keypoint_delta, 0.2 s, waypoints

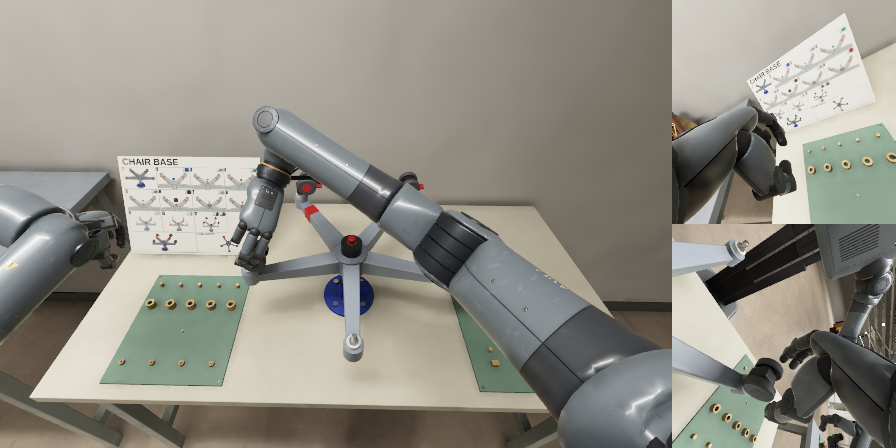R -172 444 414, -51 86 1, -1 1 -100, 64, tips 16 6 123, 27 87 125, 6 87 124, -13 40 67. L -439 456 400, 0 100 1, 34 1 -94, 10, tips 18 -28 108, 26 -65 109, 6 -43 75, -13 -41 67. Base. Head -10 43. Camera 717, 0 68 73, 100 0 0

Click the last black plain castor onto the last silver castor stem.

R509474497504500507500501498t500499500i500501500m500500500r500500500 L500500500502500495499499504t500501500i500500500m500500500r500500499 B500500500
